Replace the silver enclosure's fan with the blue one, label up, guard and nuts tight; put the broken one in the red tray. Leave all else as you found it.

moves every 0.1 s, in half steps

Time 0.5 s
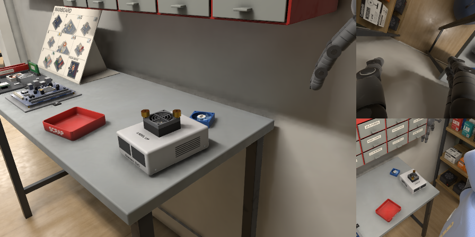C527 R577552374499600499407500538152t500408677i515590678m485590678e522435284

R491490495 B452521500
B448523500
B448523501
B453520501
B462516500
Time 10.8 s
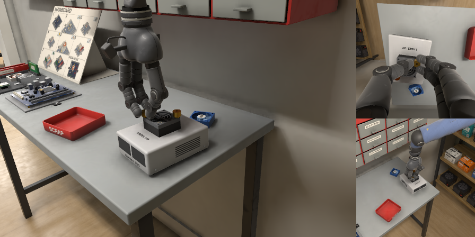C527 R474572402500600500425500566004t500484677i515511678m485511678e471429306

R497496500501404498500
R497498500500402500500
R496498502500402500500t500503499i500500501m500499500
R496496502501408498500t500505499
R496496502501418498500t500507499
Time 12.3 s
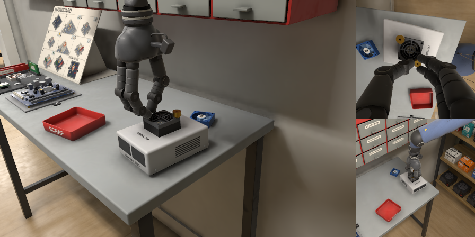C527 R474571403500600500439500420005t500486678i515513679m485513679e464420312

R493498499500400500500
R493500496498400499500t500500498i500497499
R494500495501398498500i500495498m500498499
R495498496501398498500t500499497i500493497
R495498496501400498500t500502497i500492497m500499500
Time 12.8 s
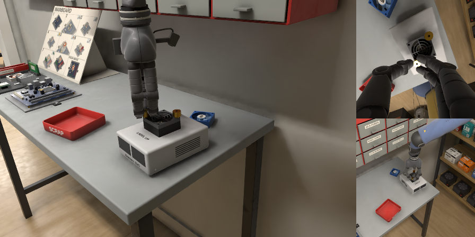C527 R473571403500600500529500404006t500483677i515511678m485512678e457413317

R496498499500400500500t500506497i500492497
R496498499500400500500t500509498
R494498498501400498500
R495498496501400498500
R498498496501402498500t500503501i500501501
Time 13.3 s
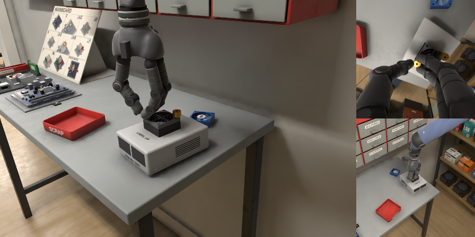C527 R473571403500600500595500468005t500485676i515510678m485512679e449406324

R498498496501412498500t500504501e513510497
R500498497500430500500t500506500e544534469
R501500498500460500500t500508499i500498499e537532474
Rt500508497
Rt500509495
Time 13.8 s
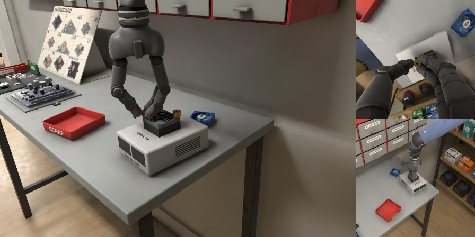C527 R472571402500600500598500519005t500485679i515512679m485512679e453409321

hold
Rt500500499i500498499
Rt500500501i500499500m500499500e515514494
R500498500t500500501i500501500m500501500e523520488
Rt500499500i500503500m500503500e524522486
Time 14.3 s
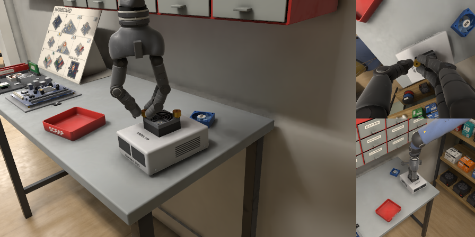C527 R473571402500600500598500519007t500483678i515512679m485512679e455410319

R498498499500506500500t500498500i500505500m500505500e528528482
R497496500500530500500t500496499i500506500m500506500e547550466
R497494500500560500500t500491499i500512500m500512500
R500496500500582500500t500494499i500509500m500509500e535540477
R497496500500592500500t500497499i500504500m500504500
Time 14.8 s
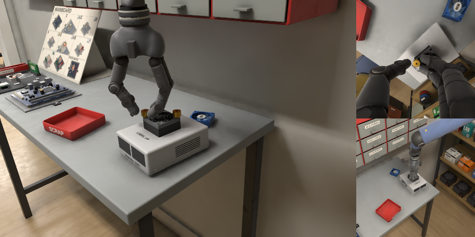C527 R473571402500600500598500480024t500476677i515522678m485523679e463419312

R496496502500596500500
R499496502499596502500
R499498502499596502500t500501500i500499500
R500498500500596500500
R500496500500598500500
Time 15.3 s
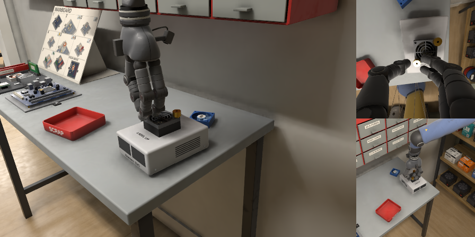C527 R473571403500600500545500411024t500477677i515522678m485523679e469426308

R500496500500598500500
R500496500500596500500
R500496500500592500500e522534489
R500498497499588502500
R500498497499588502500e508514499
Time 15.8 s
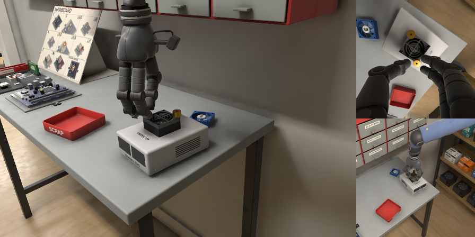C527 R474571403500600500459500409023t500477677i515522678m485523679e473434304

R498496499500592500500
R498494499500594500500
R498498496500596500500
R500500497499596502500
R498498496499596502500
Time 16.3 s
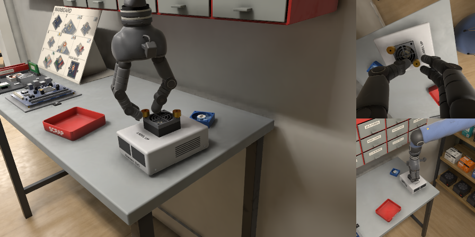C527 R474571403500600500403500474023t500477677i515522678m485523679e476438303

R498496496500598500500
R495498496500598500500
R495498496500596500500
R497498497499596502500
R497496497500596503500e515530492
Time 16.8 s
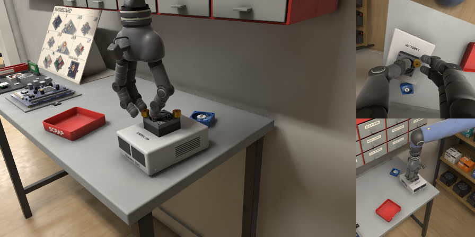C527 R474571402500600500421500561023t500477677i515522678m485523679e478443300

R497498497500596500500
R495498496500596500500
R493498499500598500500
R496496499500594500500e511526496
R496496499499582502500
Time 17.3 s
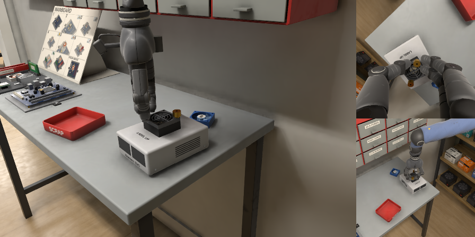C527 R473571402500600500499500600023t500477677i515522678m485523679e481448299

R496496499500560503500
R496496499500530500500
hold
hold
hold
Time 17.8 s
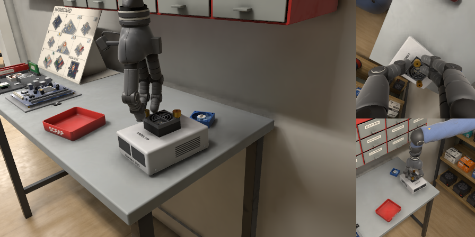C527 R473571402500600500526500596023t500477677i515522678m485523679e482450298

R498498499t500508500i500495501m500495501
hold
Rt500508500i500495501m500495501
Ri500493499m500493499
Rt500503500i500493499m500492499
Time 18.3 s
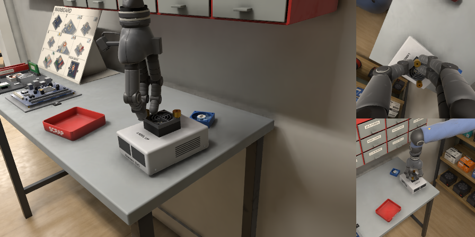C527 R473571402500600500526500597009t500485677i515515679m485516679e482450298

Rt500504499i500494499
Rt500505498i500493499m500493498
Rt500506497i500491497m500490496
Rt500507496i500490497m500489496
Rt500508496i500490496
Rt500509496i500490496m500489496
Rt500510496m500490496
R497496497500496500500
R497496497500470500500
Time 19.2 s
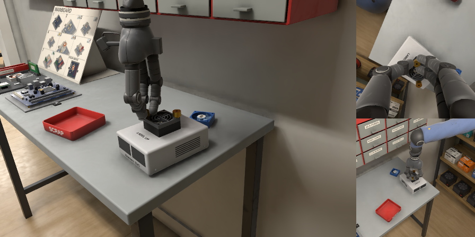C527 R473572402500600500525500597005t500485677i515512679m485512679e482450298

R498496499501442498500
R498496499501420498500e489476507
R498496499500408497500
R498496499500404497500
R500496500500404500500
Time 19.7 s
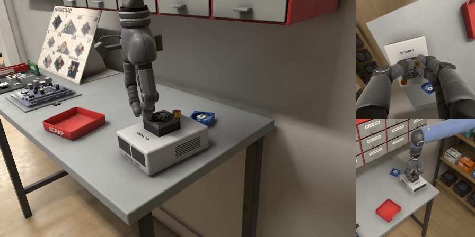C527 R473572402500600500454500589004t500485677i515511679m485512679e479444300

R500496500500404500500
R500496500501404498500
R499496502500404497500e494486508
R499496502500404497500
R499496502500404497500
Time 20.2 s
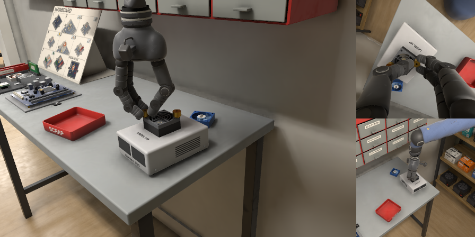C527 R474572402500600500402500518004t500485677i515511679m485511679e476438302

R497496500501404498500
R496496502500404500500
R496496502500404500500
R496496502501404498500
R496496502501404498500
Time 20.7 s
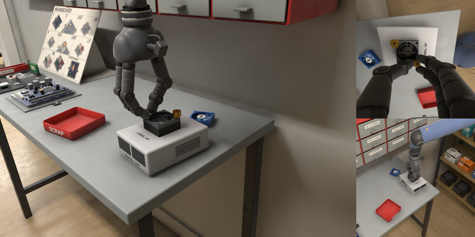C527 R474572403499600500425500434004t500484677i515511679m485511679e472431306

R494496501501402498500
R494496501501400498500
R494496501501398498500e487482515
R494496501501398498500
R494496498501400498500
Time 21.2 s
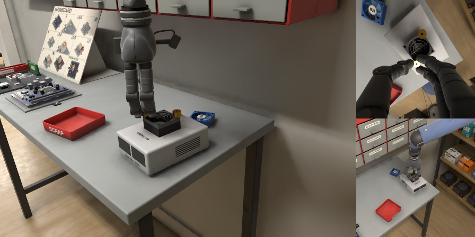C527 R473572403500600500509500400004t500485677i515511679m485511679e467424310

R494496498501400498500t500503500
R494496498501400498500t500504500
R494496498501400498500t500505499
R494498498501400498500t500508498i500493497m500493497
R494498498500400500500t500510496i500495498m500494497
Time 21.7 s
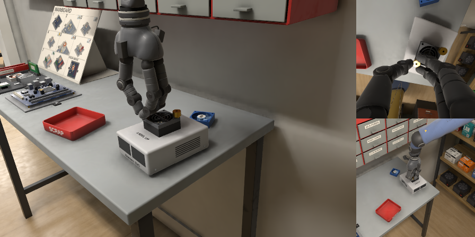C527 R473571403500600500586500449005t500484678i515511679m485511678e461416314

R494498498500402500500t500512495i500496498e490492515
R497498497501414498500e518520491
R498498496501432498500e525528482
R500498497500464500500
Rt500500499i500495498
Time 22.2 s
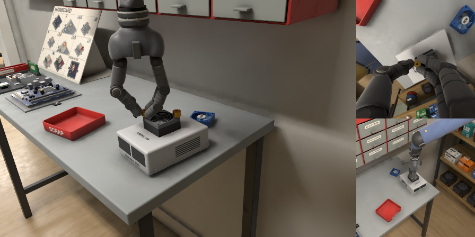C527 R472571402500600500599500514005t500486677i515513679m485512678e461417314

Rt500501499i500496498
Ri500497499
Rt500502499i500499499m500496498
R496496499t500501500i500500501m500499500
Rt500499500i500501500m500502500
Rt500498500i500503500m500503500
R497496500500508500500t500497500i500504500m500504500
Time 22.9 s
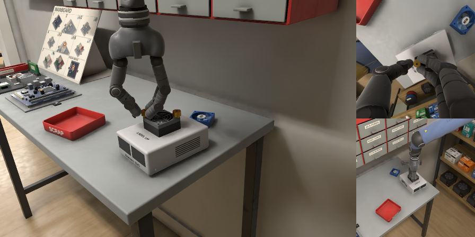C527 R472571402500600500599500514009t500483677i515514679m485514678e461417314

R497496500500536500500t500495500i500506500m500506500
R497494500500564500500t500494500i500508500m500509500
R500496500500582500500i500506499
R499496502500592500500t500498500m500504500
R497498500500596500500i500501500e528538485
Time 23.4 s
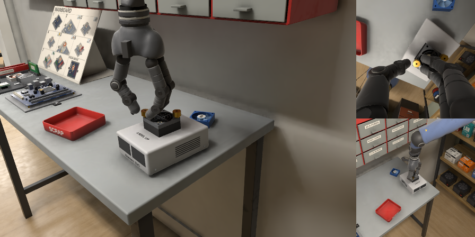C527 R473571403500600500590500456024t500476677i515522678m485523678e465421311

R499496502500598500500m500499499
R500498500499598502500
R500496500499596502500m500499500
R500496500500596500500t500500499
R500496500500598500500
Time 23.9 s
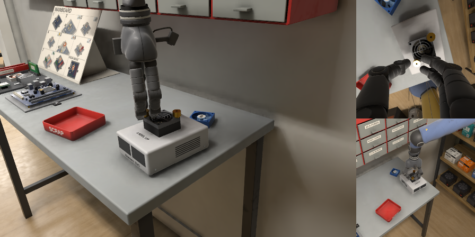C527 R473571403500600500520500402023t500476677i515522678m485522678e470429307

R498496499500596500500
R500498497500596500500
R501498498500598500500
R501498498500598503500
R498496499500596503500e520534488
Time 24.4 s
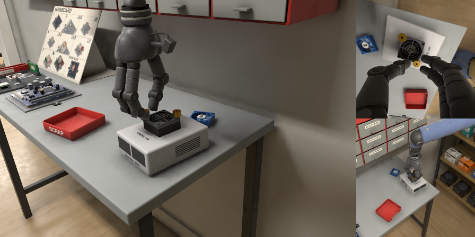C527 R474571403500600500434500425023t500476676i515522678m485522678e474436303

R498496496500596500500
R498496496500596500500
R497498497499596502500
R497498497499598502500
R497498497500598500500e515530492
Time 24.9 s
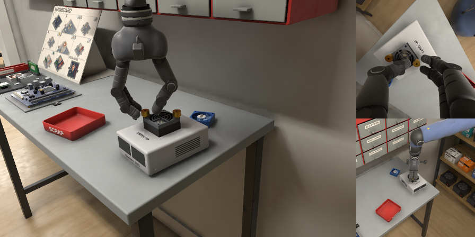C527 R474571402500600500400500506023t500476676i515522678m485522678e478442301

R498496496500596500500
R497498495499596502500
R495498496499596502500
R494498498500596500500
R496496499502598501500e512528492
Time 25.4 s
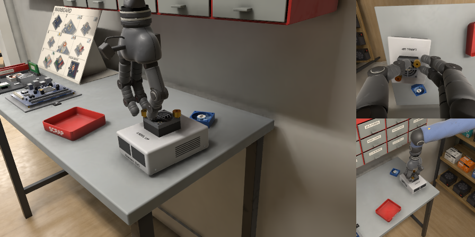C527 R473571402500600500443500582023t500476676i515522678m485522678e480447299

R496496499502598501500
R497498497499596502500
R494498498499586502500
R496498499500574500500
R496496499500546500500e508518496
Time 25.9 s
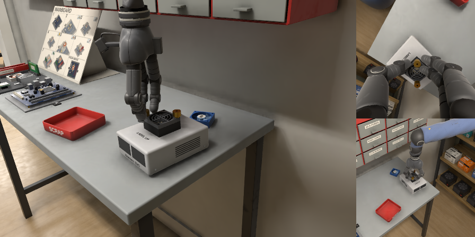C527 R473572402500600500523500597023t500476676i515522678m485522678e482451298

R496496499500518500500
hold
R497496500
hold
hold
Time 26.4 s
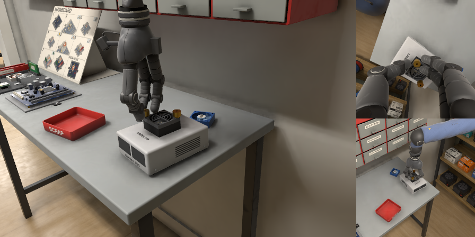C527 R473571402500600500531500595023t500476676i515522678m485522678e483452298

Rt500506501i500495501m500495501
hold
Rt500507501i500495501m500495501
Rt500506499i500493499m500493499
Ri500492499m500493499
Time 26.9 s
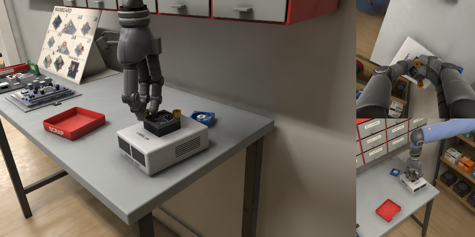C527 R473571402500600500531500595010t500484677i515516679m485515679e483452298

Rt500504499
Rt500506498i500493498m500492498
Rt500508498i500491497m500491497
Rt500510498i500489496m500491497
Rt500511497i500490496m500490496
Rt500512496m500490496
Rt500512494
R498496499500494500500
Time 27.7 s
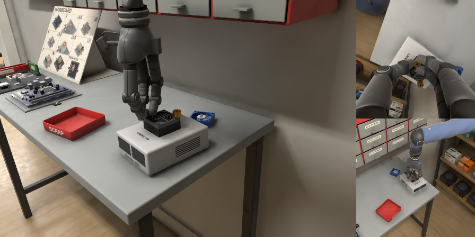C527 R473571402500600500530500595004t500485677i515511679m485512679e483452298

R498496499500470500500
R500496500501440498500
R500496500501420498500e482462509
R500496500500408500500
R499496502501404498500
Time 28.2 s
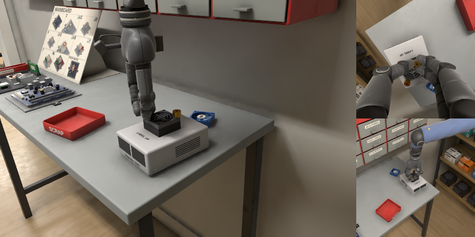C527 R473572402500600500466500594004t500485677i515511678m485512679e479445300

R500496500501404498500
R500496500501402498500
R499496502501402498500
R499496502500404497500
R497496503500404497500
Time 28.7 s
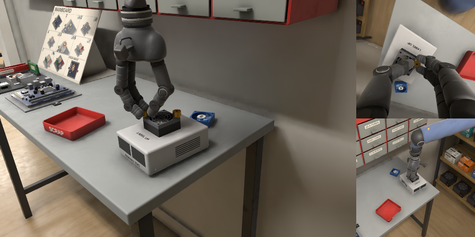C527 R474571402500600500405500530004t500485677i515511678m485511678e476439301

R497496503500402500500
R496496502500402500500
R496496502501404498500
R496496502501406498500e496494507
R496496502501410498500e502502504
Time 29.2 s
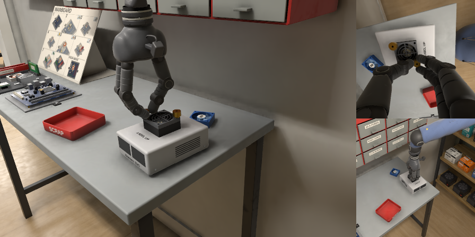C527 R474571403499600500417500444004t500485677i515511678m485511678e473433305

R494496501501412498500
R494496501501410498500
R494496501501406498500
R494496501501404498500
R496496499501404498500t500502500m500492497e489484514
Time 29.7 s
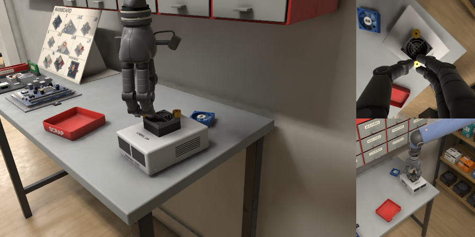C527 R473571403500600500489500401004t500485677i515511678m485511678e469428308

R494496498501404498500t500503499
R494496498501402498500t500504499i500493497
R496498499501402498500t500507498i500494498m500494498
R496496499500404497500t500510496i500496498m500496498
R496496499501404498500t500512495i500497499
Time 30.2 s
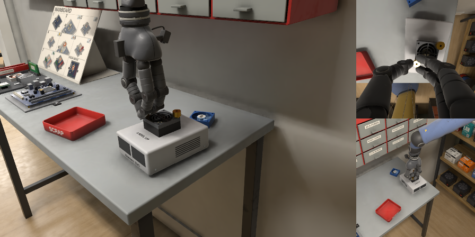C527 R473571403500600500572500431005t500484677i515511678m485512679e464420312

R496498499501402498500
R498498496501402498500
R498496496501408498500e496498507
R500496497500418500500t500501500e523526485
R500498497500438500500t500502499i500497499e526530485
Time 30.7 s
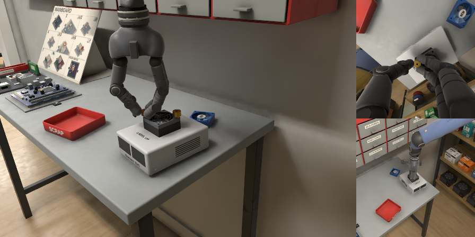C527 R472571402499600500600501507005t500484677i515511679m485512678e462418313

R500498497500470500500t500503499
Rt500506498i500499500m500497499
Rt500509497m500498500
Rt500511496m500499500
Rt500506498
Rt500499500i500499499m500499499
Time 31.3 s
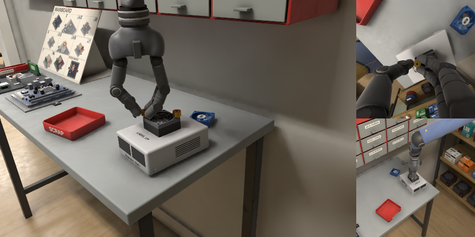C527 R472571402499600500599501514005t500485677i515512679m485512679e463419312

R500496500t500497500i500501499m500500499
Rt500496500i500502499m500502499
R497496500501514498500t500496500i500504500m500504500
R497494500500542500500t500493499i500510500m500509500
R497494500500568500500t500495499i500511500m500511500
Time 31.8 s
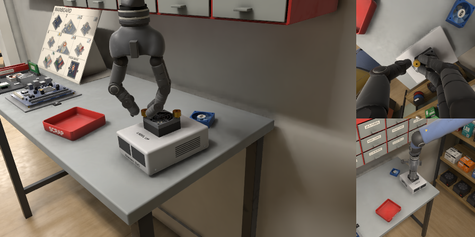C527 R473571403500600500600500493018t500477677i515518678m485517678e464420311

R497496500500586500500t500498499i500508500
R497498500499594502500i500503500m500503500
R499498502499596502500
R499498502500596500500i500499500e526536488
R500496500500596500500m500499500
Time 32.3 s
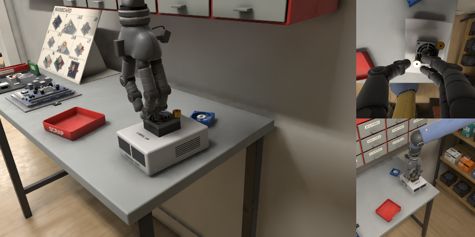C527 R473571403500600500558500419024t500476676i515523678m485522678e469426308

R500496500500596500500i500499500
R500496500499596502500
R500496500499598502500
R500498500500598500500
R500498497500596500500
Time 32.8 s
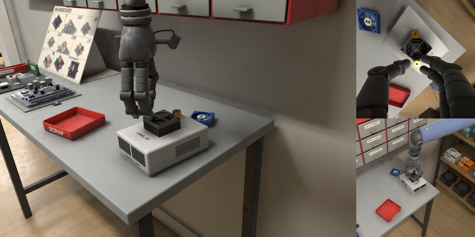C527 R473571403500600500471500404023t500476676i515522678m485522678e473433305

R500496497500596500500e520534488
R500496497500596500500
R500498497499596502500
R498498499499596502500
R497496497500596500500e521544487
